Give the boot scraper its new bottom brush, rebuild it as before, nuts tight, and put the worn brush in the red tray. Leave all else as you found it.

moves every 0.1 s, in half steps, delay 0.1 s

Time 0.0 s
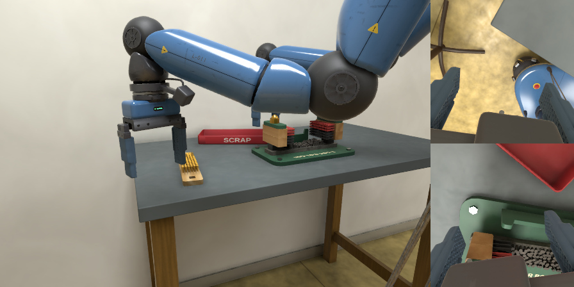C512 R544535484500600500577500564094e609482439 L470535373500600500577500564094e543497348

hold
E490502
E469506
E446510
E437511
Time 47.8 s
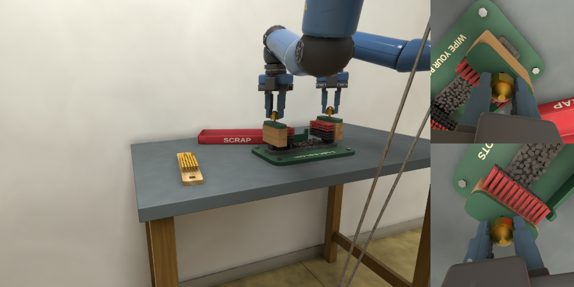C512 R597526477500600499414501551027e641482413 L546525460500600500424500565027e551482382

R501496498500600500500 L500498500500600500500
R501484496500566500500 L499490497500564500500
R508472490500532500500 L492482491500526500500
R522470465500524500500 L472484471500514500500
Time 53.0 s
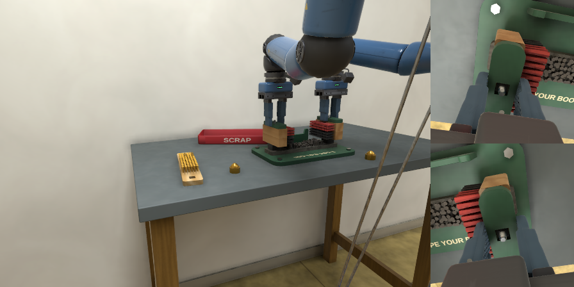C512 R597532478500600500595500532033e641482412 L546531461500600500595500531033e551482381

R502468501 L501476498
R508458503 L498462499
R518456504 L494452498
R542472512 L481464494
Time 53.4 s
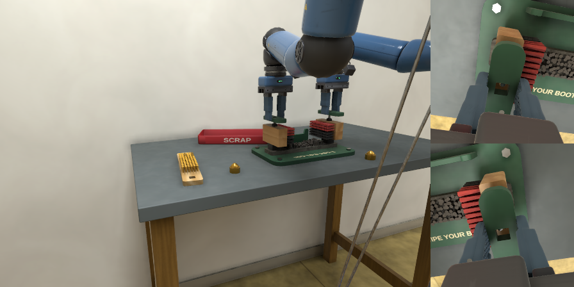C512 R598524479500600500595500532033e641482413 L545524460500600500595500531033e550482382

R567492521 L465484486
R584506526 L448502480
R589512530 L434514476
R592522529 L432532475
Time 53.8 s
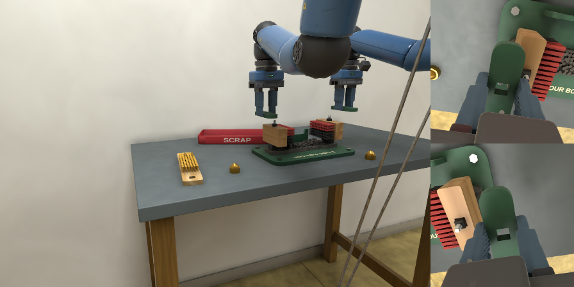C512 R616524484500600499595501532033e646483412 L534524457500600500595499531033e548482379

R590532528 L440548478
R582544526 L453562484
R574556523 L464570488
R562570521 L476576490
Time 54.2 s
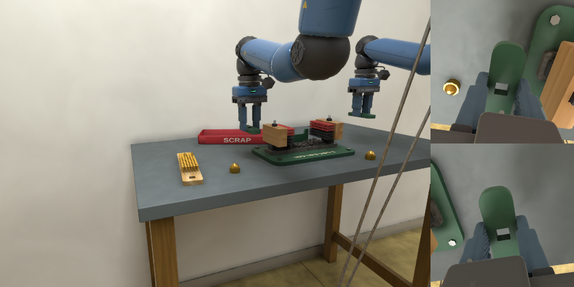C512 R634534490500600499595500532033e650483412 L523537453500600500595500531033e546483376

R549580517 L485578493
R530584510 L492572497
R515580505 L494560498
R506558500 L498540499
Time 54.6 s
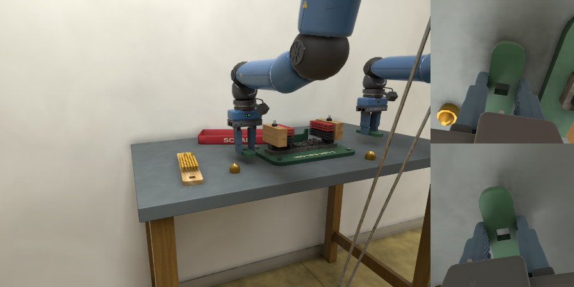C512 R641553493500600499595500532033e651482415 L521554452500600500595500531033e546483377

R501536498502500501516 L500524500500500500516
R498514499
L501500498
hold
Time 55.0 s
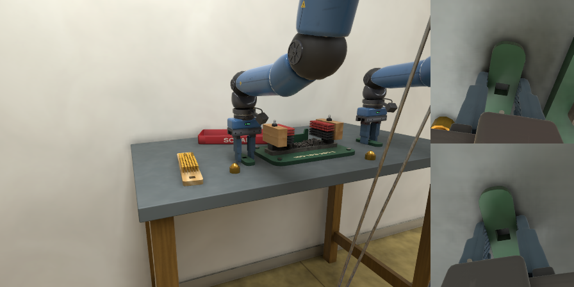C512 R642557493500600500595500532034e651482415 L521557452500600500595500531033e546483377

hold
R500500500
hold
hold
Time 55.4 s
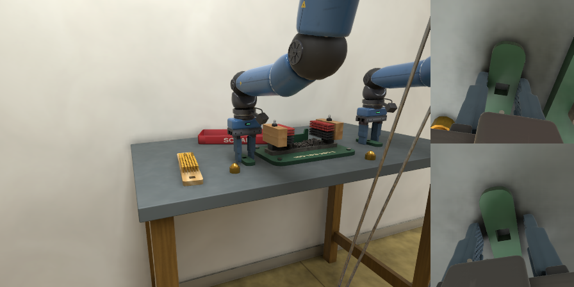C512 R641557493500600500595500532049e651482415 L521557452500600500595500531044e546483377

hold
hold
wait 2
R500486500 L500486500
R498466499 L500472500
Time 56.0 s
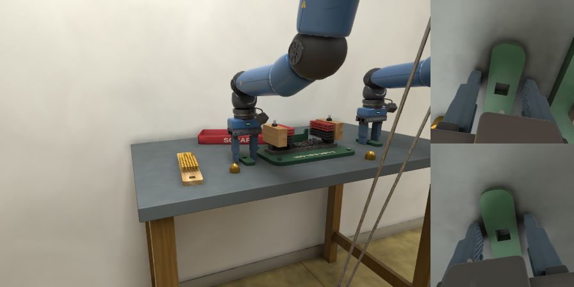C512 R642557493500600500595500532049e651482415 L521557452500600500595500531049e546483377

R495440496 L500450500
R487418494 L503430499
R472412490 L506418500
R455416485498500499526 L510414501500500500526
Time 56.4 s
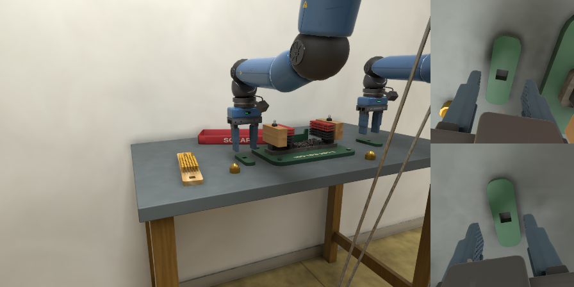C512 R640545492500600500595500532049e651483413 L521546452500600500595500531049e546483376

R438428479 L517414506
R424442476 L527422509
R414456473 L539446515
R408468471 L550470519
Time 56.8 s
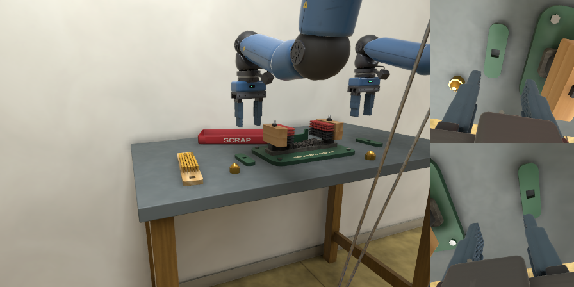C512 R625528487500600500595500532053e648483412 L526526453500600501595500531054e547483378

R407480468 L564488522
R407490468 L576502526
R409504469 L578516526
R416518474 L568528523
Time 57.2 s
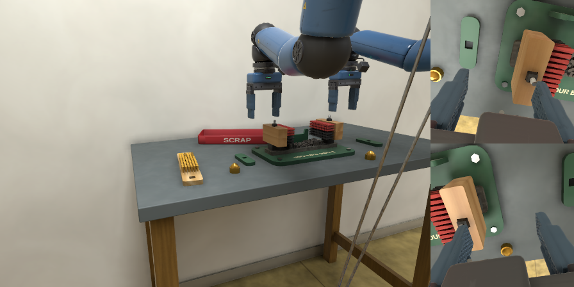C512 R604524480501600500595500532075e642482413 L541525459500600500595500531075e550482381

R441540482 L545542517
R470556490 L520550509
R489554494 L506544502
R497538497 L503530499
